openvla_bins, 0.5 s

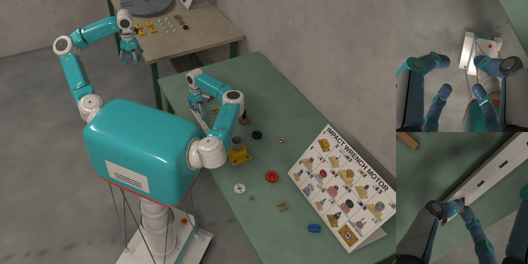R -10 -122 1872, 2 68 73, -92 30 -26, 0, tips 0 -6 123, 93 0 111, 0 5 123, -94 0 110. L -314 -344 1692, 3 68 73, 87 -38 32, 43, tips 0 28 123, 28 0 123, 0 -28 123, -29 0 123. Base. Camera 1329, -2 -68 -73

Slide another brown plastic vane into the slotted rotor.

137 114 93 128 147 149 0 128 128 128 125 128 131 128 128 128 133 128 131 128 128 128 128 128 128 88 128 128 128 128 128 128 128 128 128 128 128 128 128 128 128
